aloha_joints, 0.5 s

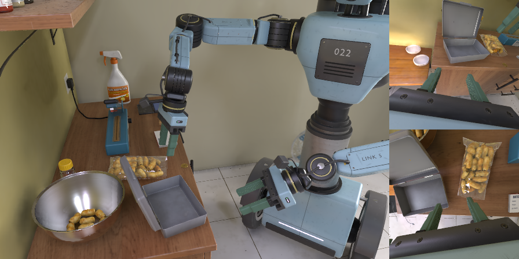R joints 99 54 -113 90 83 -69 70, 527 -373 133, 21 -11 -97, -54 -84 -2, 59. L joints 72 15 -103 77 29 -12 50, 557 -101 73, 48 -74 -48, -84 -54 -1, 60. Torso joints 52. Camera 1113 117 613, -73 -48 -49, -55 84 -1
[1.252, 0.258, -1.800, 1.338, 0.510, -0.201, 0.870, 0.55, 1.726, 0.950, -1.970, 1.569, 1.441, -1.196, 1.228, 0.54, 0.052]

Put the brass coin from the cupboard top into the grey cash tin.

[1.245, 0.256, -1.798, 1.328, 0.506, -0.197, 0.868, 0.55, 1.621, 1.095, -1.998, 1.700, 1.521, -1.179, 1.281, 0.41, 0.057]
